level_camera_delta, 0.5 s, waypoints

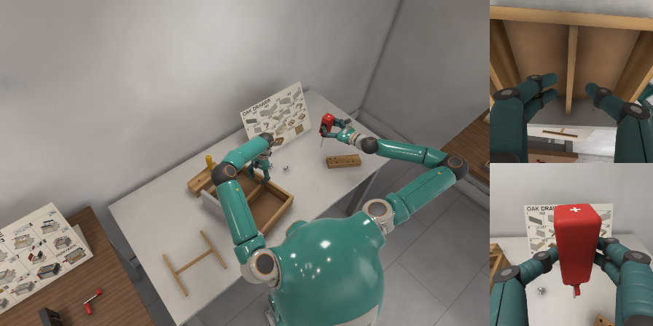R 364 1068 1010, -59 29 76, 79 -3 62, 34, tips 0 -21 142, 12 30 148, -12 30 148. L 38 1230 823, -14 97 -18, 78 0 -63, 35, tips 0 27 145, 12 -26 147, -12 -26 146. Base. Camera 1403, -1 80 60, 100 2 0

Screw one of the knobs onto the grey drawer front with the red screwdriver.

R500499500500500500485t500539474i500460484m500461485 L500500500500500500501t500500500i500500500m500500500 B536475501
